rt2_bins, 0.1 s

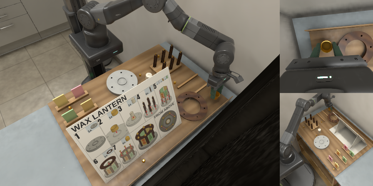R 811 250 67, 27 0 -96, 0 -100 0, 41. Base. Camera 944 -339 760, -44 35 -83, 61 79 1

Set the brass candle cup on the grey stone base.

0 112 115 129 128 128 128 171 128 128 128
